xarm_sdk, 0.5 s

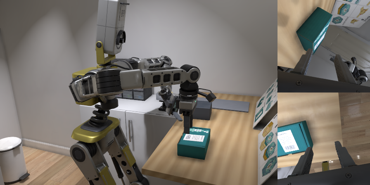R 494 -172 1032, 0 0 -100, 7 -100 0, 50. L 389 110 961, 66 -72 -22, 34 2 94, 50. Base. Camera 715 -1044 1450, -42 86 -29, 90 43 -4
right.set_servo_cartesian([494.0, -172.0, 1031.8, -179.8, 0.0, 3.8])
right.set_gripper_position(388)
left.set_servo_cartesian([389.3, 110.4, 960.9, 103.2, 15.2, 45.9])
left.set_gripper_position(384)
base.move(0.0, 0.0, 0.0)

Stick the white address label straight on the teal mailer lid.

finish()
